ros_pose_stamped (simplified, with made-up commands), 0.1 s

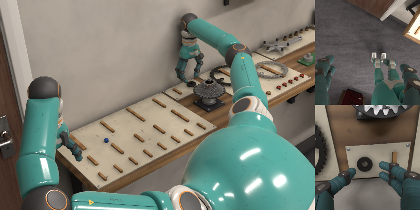R 503 -661 894, 0 2 -100, 39 92 2, 46, tips 0 -32 146, 12 31 147, -12 31 147. L 400 252 1105, 0 0 -100, 0 -100 0, 126, tips 0 75 145, 12 -74 147, -12 -74 147. Base. Camera -331 964 1913, 44 -72 -53, -87 -50 -5
right_pose: {position: {x: 0.5031, y: -0.6606, z: 0.8935}, orientation: {x: 0.201, y: 0.980, z: 0.008, w: 0.000}}
right_gripper: {position: 0.0456}
right_thumb: {thumb_x: 0.0000, thumb_y: -0.0319, thumb_z: 0.1456}
right_index: {index_x: 0.0115, index_y: 0.0307, index_z: 0.1466}
right_middle: {middle_x: -0.0115, middle_y: 0.0309, middle_z: 0.1466}
left_pose: {position: {x: 0.3995, y: 0.2523, z: 1.1049}, orientation: {x: 1.000, y: 0.000, z: 0.000, w: 0.000}}
left_gripper: {position: 0.1261}
left_thumb: {thumb_x: 0.0000, thumb_y: 0.0751, thumb_z: 0.1454}
left_index: {index_x: 0.0115, index_y: -0.0741, index_z: 0.1465}
left_middle: {middle_x: -0.0115, middle_y: -0.0741, middle_z: 0.1465}
base: {forward: 0.0000, left: 0.0000, turn_left: 0.000}

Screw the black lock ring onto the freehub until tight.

right_pose: {position: {x: 0.5039, y: -0.6617, z: 0.8889}, orientation: {x: 0.194, y: 0.981, z: 0.007, w: 0.002}}
right_thumb: {thumb_x: 0.0000, thumb_y: -0.0322, thumb_z: 0.1456}
right_index: {index_x: 0.0115, index_y: 0.0313, index_z: 0.1470}
right_middle: {middle_x: -0.0115, middle_y: 0.0307, middle_z: 0.1470}
left_pose: {position: {x: 0.3991, y: 0.2524, z: 1.1051}, orientation: {x: 1.000, y: 0.000, z: 0.000, w: 0.000}}
base: {forward: 0.0000, left: -0.0002, turn_left: 0.000}
